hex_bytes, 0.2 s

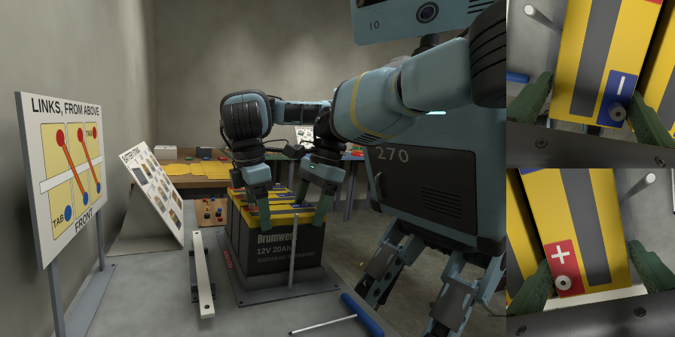R 23 198 492, 20 97 9, 29 3 -96, 81. L 137 199 527, -21 98 -3, -29 -4 96, 81. Base. Camera 352, 1 19 98, 100 -5 0

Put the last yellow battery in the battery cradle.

8027FD80E8057FB8082A18017FE8138008008002A1800800800
